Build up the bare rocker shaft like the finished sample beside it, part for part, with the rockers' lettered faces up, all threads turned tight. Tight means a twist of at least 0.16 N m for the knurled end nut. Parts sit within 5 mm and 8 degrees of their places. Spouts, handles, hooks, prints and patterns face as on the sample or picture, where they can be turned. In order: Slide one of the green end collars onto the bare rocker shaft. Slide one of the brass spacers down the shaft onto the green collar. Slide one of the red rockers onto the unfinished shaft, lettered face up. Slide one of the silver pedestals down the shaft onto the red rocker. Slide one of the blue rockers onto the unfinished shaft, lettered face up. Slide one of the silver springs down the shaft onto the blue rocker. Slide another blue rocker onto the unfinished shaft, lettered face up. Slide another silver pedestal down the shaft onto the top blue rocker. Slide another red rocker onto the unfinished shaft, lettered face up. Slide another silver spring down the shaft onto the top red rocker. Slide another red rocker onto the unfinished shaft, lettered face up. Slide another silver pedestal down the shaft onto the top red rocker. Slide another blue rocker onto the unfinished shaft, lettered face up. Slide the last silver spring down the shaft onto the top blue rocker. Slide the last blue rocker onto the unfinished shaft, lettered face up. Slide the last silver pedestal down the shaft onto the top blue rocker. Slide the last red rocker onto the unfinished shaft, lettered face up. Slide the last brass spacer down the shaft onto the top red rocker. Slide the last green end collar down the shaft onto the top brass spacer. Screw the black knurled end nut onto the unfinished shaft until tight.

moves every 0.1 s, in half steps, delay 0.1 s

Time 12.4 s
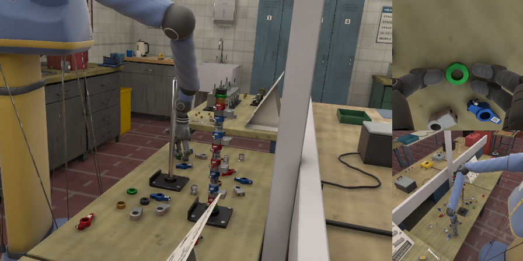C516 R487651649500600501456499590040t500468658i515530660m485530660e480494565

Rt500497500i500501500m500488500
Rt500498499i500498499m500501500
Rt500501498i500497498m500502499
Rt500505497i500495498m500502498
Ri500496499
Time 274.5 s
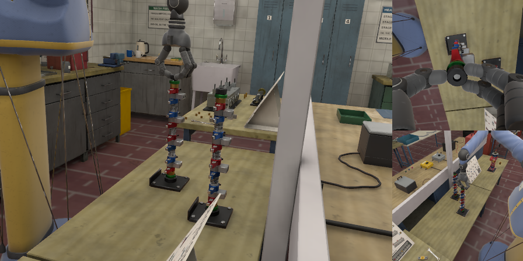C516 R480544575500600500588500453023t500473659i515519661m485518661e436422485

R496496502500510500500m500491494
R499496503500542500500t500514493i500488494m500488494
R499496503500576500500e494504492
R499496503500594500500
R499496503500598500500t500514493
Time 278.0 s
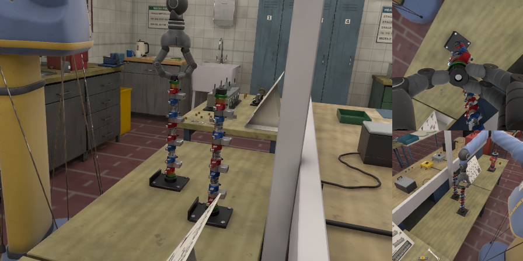C516 R480545575500600500596499526021t500477658i515521660m485520660e435432482

R499496503500538500500
hold
R498496501
hold
R498496501499500503500t500507496i500494497m500494497
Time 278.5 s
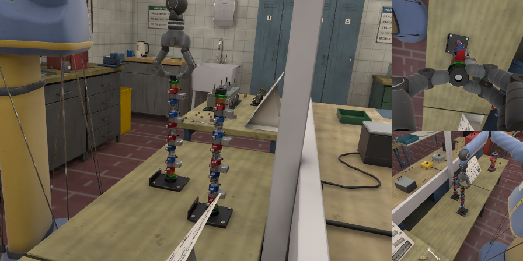C516 R479545575501600500599499484021t500477658i515521660m485520660e435434481

Rt500501500i500499500m500499500
Rt500498500i500501500m500502500
Rt500497500i500503500m500503500
Rt500497500i500504500m500504500
hold
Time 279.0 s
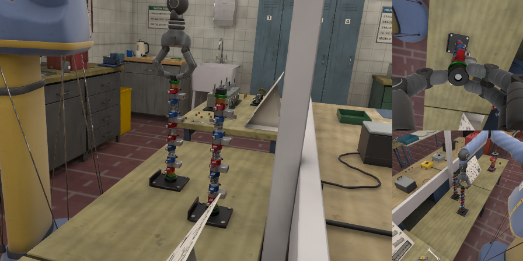C516 R480545575500600500599500484026t500474659i515523660m485522660e435434482

hold
Rm500502500
R497498504500478500500e495496496
R497498504500442500500
R499498503500414500500
R498498501500406500500e496498497
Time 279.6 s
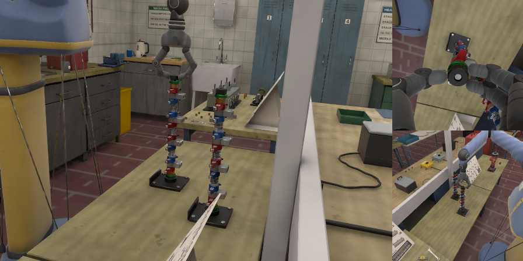C516 R480545575500600500600500503031t500472659i515525660m485526660e435433482

R498496501500404500500t500501500
R499496503500402500500e496494497
R497498504500404500500
R499496503502404499500e491496496
R499496503500406500500
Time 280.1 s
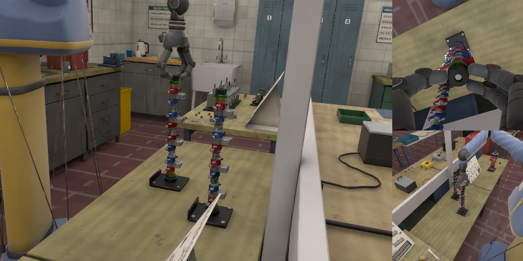C516 R480545575500600500561500579030t500473659i515525660m485526660e436431482

R499496503500404500500
R497496504500404500500e496496497
R497498504500404500500
R497498504500404500500
R499498503500404500500e496496497
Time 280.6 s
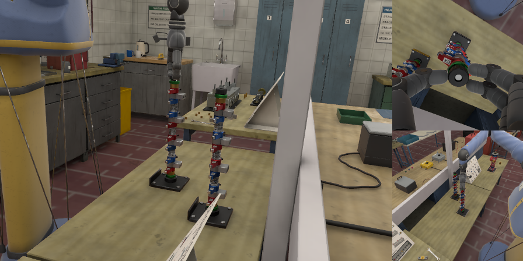C516 R480545575500600500486500599030t500473659i515525660m485526660e436430483

R499496503500406500500
R497496504500406500500
R497498504500404500500e496496497
R497498504500404500500
R497496504500404500500
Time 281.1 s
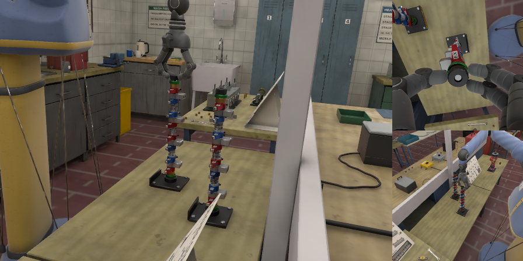C516 R480545575500600500410500544030t500473659i515525660m485526660e436428483

R496498502500404500500e496496497
R496498502502404499500
R497496504502404499500
R496496502500406500500e497498499
R496496502500406500500
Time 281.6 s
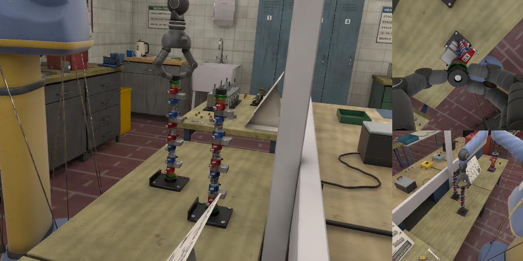C516 R480545576500600500409500458030t500473659i515525660m485526660e436427483

R497496504500404500500e498496501
R497498504500404500500
R496498502500404500500e497494499
R496498502502406499500
R496496502502406499500
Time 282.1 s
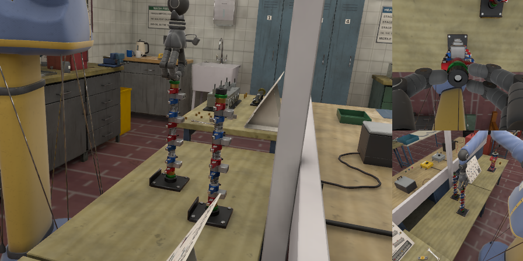C516 R480545576499600500466500406030t500473659i515525660m485526660e436425484

R496496502500404500500e494494496
R496496502500404500500
R496496502500404500500
R496498502500404500500e495494496
R498498501500408500500t500503500i500496500m500496500
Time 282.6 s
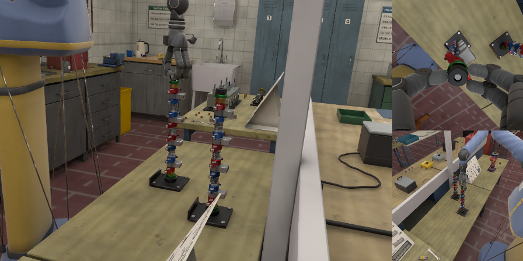C516 R480545575500600500559500419030t500473659i515525660m485526660e436423484

R499496503500440500500t500501500i500488500m500488500
R497498504500478500500t500503499i500498499m500498499
Rt500507496i500497497m500497497
R496498502t500513493i500494494m500496495
Rt500513493i500491495m500493496
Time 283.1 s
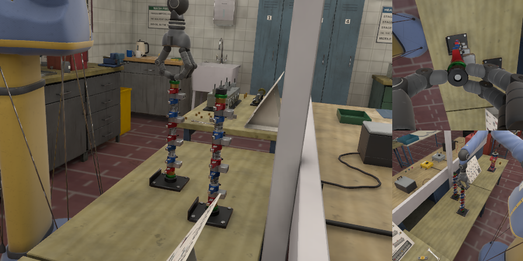C516 R480545575500600500588500452024t500475658i515522660m485520659e436422485

R498496501500504500500t500514494i500489496m500491497
R499496503500536500500i500488495
R499496503500574500500e495506494
R499496503500594500500
R499496503500596500500m500491496
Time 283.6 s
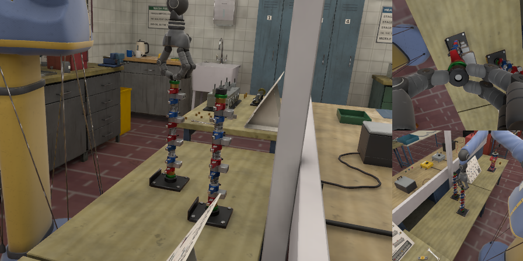C516 R479545575500600500573500431022t500477658i515522660m485520659e436423485

R499496503500598500500e495510494
R499496503500596500500
R498496501500596500500
R500496500500596500500e495510494
R498496501499596498500
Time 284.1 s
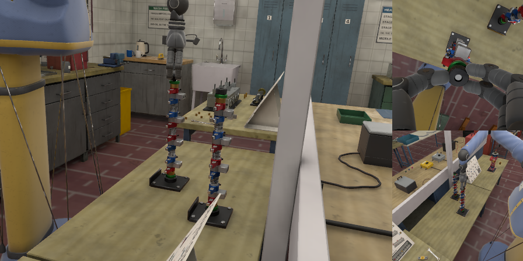C516 R480545576500600500502500400022t500477658i515522660m485520659e436425484

R498496501499598498500e495510496
R500496500500598500500
R498496501500596500500e495508494
R498496501499596498500
R497496499499596498500e492508493
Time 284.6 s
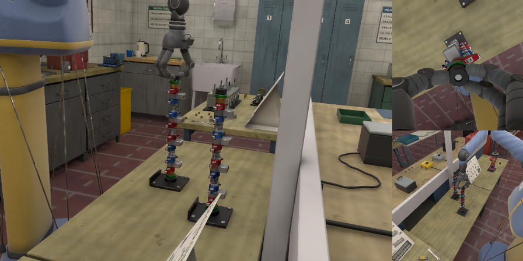C516 R480545576499600500418499443022t500477658i515522660m485520659e437426484

R497496499500596500500
R497496499500596500500e491508491
R497498499499596498500
R497498499499596498500
R496496500499596498500e491508491
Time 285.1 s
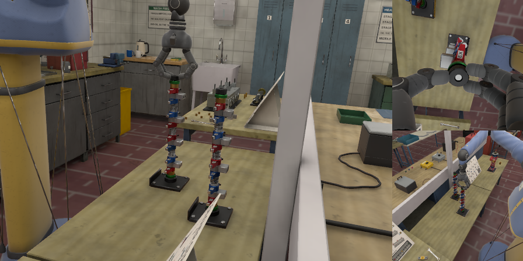C516 R480545576500600500404500528022t500477658i515522660m485520659e436428483

R496496500500596500500
R496498502500596500500e495506496
R496498500499594498500
R496496502499564498500
Rm500486494
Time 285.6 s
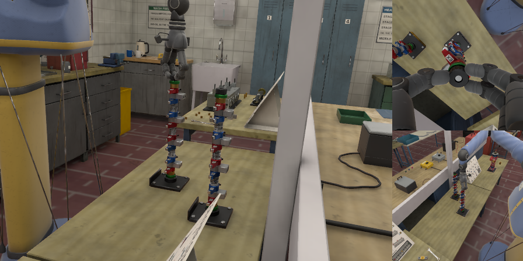C516 R480545575500600500459499591021t500477658i515520660m485523660e435429482

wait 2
Rt500507497i500495497m500492497
Rt500501500i500499500m500499500
Rt500499500i500501500m500501500
Rt500497500i500503500m500503500
R500498504t500496500i500504500m500505500
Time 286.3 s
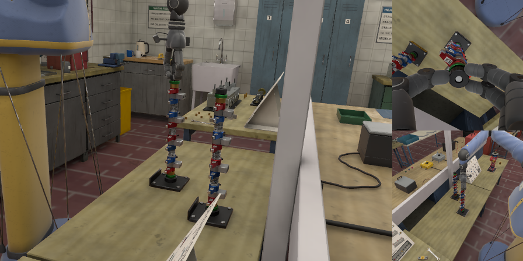C516 R480545575500600501469499595022t500477658i515520660m485523661e435430482

Rt500495500i500506500
Ri500507500m500502500
Rt500498500i500504500
hold
hold
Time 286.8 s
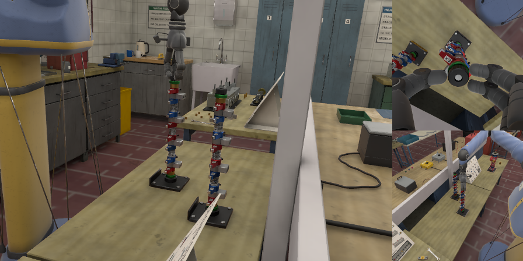C516 R480545575500600500469500595034t500471658i515527660m485528661e435430482

hold
hold
R502474504500488500500t500493500i500507500m500507499e496464505
R506446504500474500500t500490506i500512508m500512508e492426511
R527418504499458498500t500489509i500510508e494426514
R545410504500448500500i500507507m500507507e496440513
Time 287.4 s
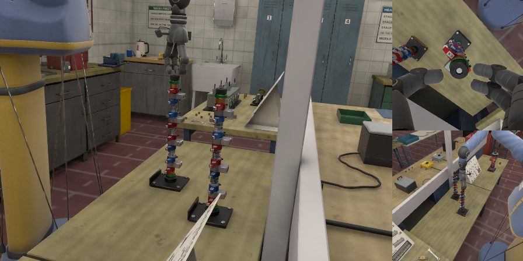C516 R481538575500600500457500590051t500463662i515536665m485537665e435422484

R554428504500454500500e504448521
R548456502498468501500t500497502e510464520
R530480501498484501500t500498501e508486512
Rt500500499
Rt500501499
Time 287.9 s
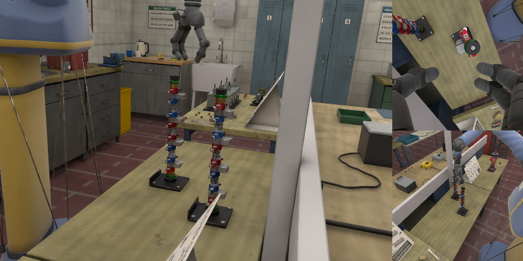C516 R493525575500600500432500574061t500457669i515541669m485541669e436409489

R495496503
hold
hold
hold
R500498504
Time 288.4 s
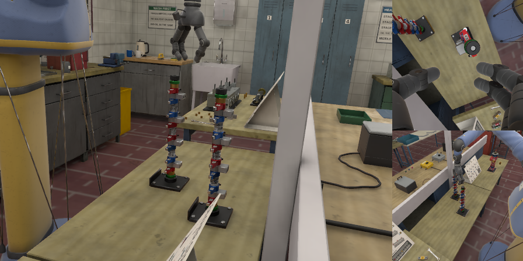C516 R492525575500600500432500574060t500458668i515541669m485541669e436409489

hold
hold
hold
hold
hold
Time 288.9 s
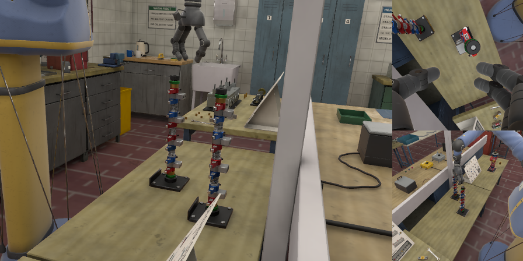C516 R493525576500600500432500574060t500458668i515541669m485541669e437409489

hold
hold
hold
hold
hold
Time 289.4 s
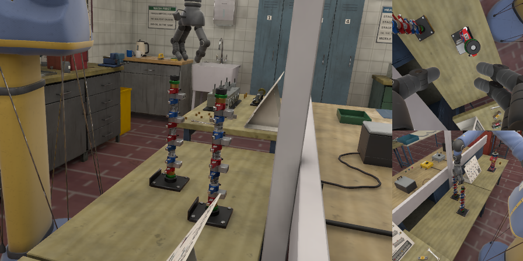C516 R493525576500600500432500574060t500458668i515541669m485541669e437409489

done
